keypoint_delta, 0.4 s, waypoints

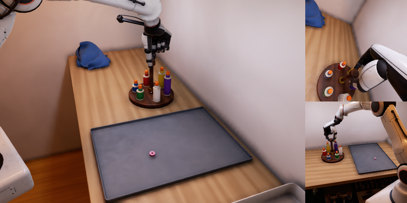R -1 418 1014, 0 100 -1, 25 1 97, 16, tips 21 40 176, 21 91 178, 10 64 89, -15 61 79, -31 60 72. Base. Camera 603, 0 53 85, 100 -1 0

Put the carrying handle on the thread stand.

R500508500504500515496500485t501515497i502486496m500500500r500500500l501500500 B500500500
